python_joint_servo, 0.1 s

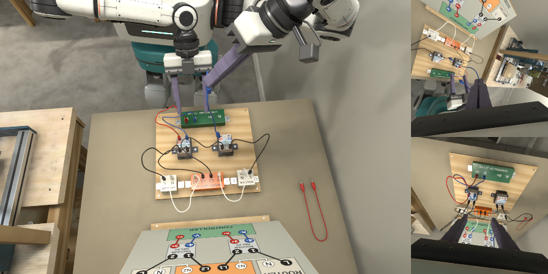R joints 130 -9 -94 103 -86 77 -79, 360 143 234, 53 12 -84, -22 98 0, 70. L joints 130 54 -80 82 -47 100 -88, 418 211 471, 19 -58 -79, 62 -55 56, 2. Torso joints 306. Base. Camera 750 256 930, -40 -8 -91, -15 99 -2
right.servo_j([2.277, -0.157, -1.635, 1.794, -1.494, 1.345, -1.376])
right.gripper.move(0.070)
left.servo_j([2.275, 0.948, -1.390, 1.438, -0.824, 1.753, -1.533])
left.gripper.move(0.002)
torso.move(0.306)
base.move(0.000, 0.000, 0.000)

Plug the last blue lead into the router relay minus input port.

right.servo_j([2.277, -0.158, -1.635, 1.793, -1.494, 1.345, -1.378])
left.servo_j([2.245, 0.953, -1.378, 1.485, -0.768, 1.656, -1.584])
left.gripper.move(0.004)
